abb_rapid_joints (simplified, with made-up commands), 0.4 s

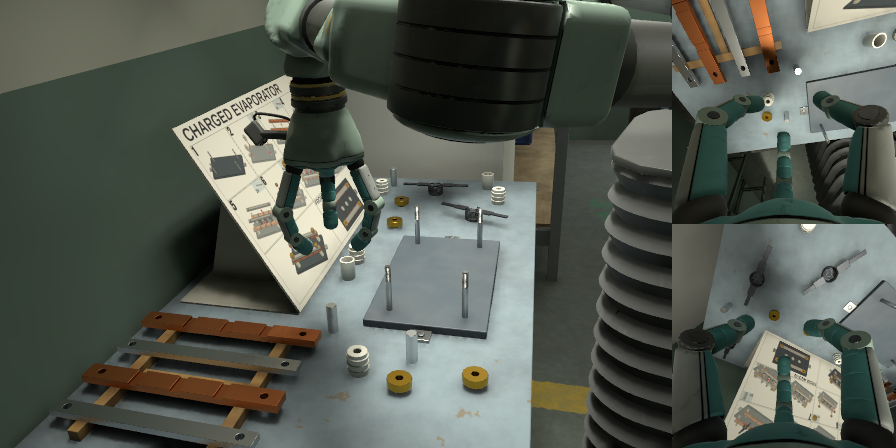R joints 101 21 -91 83 -120 113 97, 560 -86 1030, 5 0 -100, -31 95 -2, 60, tips 0 -46 147, 30 17 147, -30 17 147. L joints 110 64 -105 105 -117 111 -51, 454 379 1007, 0 0 -100, 58 -81 0, 59, tips 0 45 147, 29 -17 147, -30 -17 147. Torso joints 354. Base. Camera 77 886 1289, 54 -74 -39, -82 -56 -8
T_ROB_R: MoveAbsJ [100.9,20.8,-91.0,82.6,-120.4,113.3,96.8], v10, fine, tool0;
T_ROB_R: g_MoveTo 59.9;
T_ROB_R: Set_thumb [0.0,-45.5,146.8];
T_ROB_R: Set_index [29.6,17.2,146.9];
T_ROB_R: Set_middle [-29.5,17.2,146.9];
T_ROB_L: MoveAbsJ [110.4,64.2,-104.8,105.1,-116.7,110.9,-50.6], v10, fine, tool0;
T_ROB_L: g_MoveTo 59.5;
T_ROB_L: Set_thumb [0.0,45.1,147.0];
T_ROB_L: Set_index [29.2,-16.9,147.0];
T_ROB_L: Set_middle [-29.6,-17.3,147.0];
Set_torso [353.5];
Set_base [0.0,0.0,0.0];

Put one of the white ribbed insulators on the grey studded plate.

T_ROB_R: MoveAbsJ [95.7,16.4,-94.2,64.3,-120.9,104.8,79.5], v300, fine, tool0;
T_ROB_R: g_MoveTo 39.1;
T_ROB_R: Set_thumb [0.0,-29.3,146.8];
T_ROB_R: Set_index [23.7,13.3,147.0];
T_ROB_R: Set_middle [-23.7,13.3,147.0];
T_ROB_L: MoveAbsJ [105.2,70.3,-103.9,110.4,-119.2,107.0,-34.9], v150, fine, tool0;
T_ROB_L: g_MoveTo 39.0;
T_ROB_L: Set_thumb [0.0,33.3,146.1];
T_ROB_L: Set_index [21.3,-13.0,146.0];
T_ROB_L: Set_middle [-22.5,-12.4,146.0];
